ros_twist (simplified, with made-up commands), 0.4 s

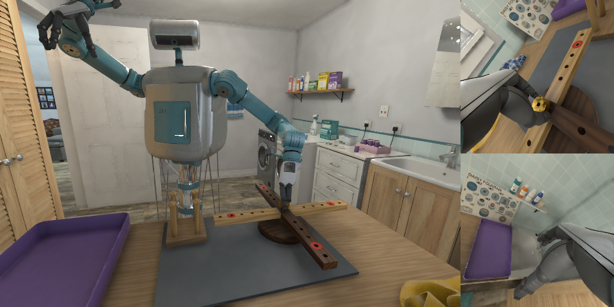R 469 -57 570, 0 0 -100, 100 0 0, 96, tips 15 -12 123, 21 106 124, 4 106 125. L 273 541 103, 0 0 -100, -100 -9 0, 16, tips 15 -26 124, 14 -70 125, 6 -44 68. Base. Camera 913 590 431, -91 -34 -25, -35 94 0

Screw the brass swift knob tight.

right_twist: {linear: {x: 0.000, y: 0.000, z: 0.000}, angular: {x: 0.00, y: 0.00, z: 0.00}}
right_gripper: {position: 0.096}
right_thumb: {thumb_x: 0.000, thumb_y: 0.000, thumb_z: 0.000}
right_index: {index_x: 0.000, index_y: 0.000, index_z: 0.000}
right_middle: {middle_x: 0.000, middle_y: 0.000, middle_z: 0.000}
left_twist: {linear: {x: 0.002, y: 0.000, z: 0.001}, angular: {x: 0.00, y: -0.01, z: -1.97}}
left_gripper: {position: 0.001}
left_thumb: {thumb_x: 0.000, thumb_y: 0.000, thumb_z: 0.000}
left_index: {index_x: 0.000, index_y: 0.000, index_z: 0.000}
left_middle: {middle_x: 0.000, middle_y: 0.000, middle_z: -0.006}
cmd_vel: {linear: {x: 0.000, y: 0.000}, angular: {z: 0.000}}
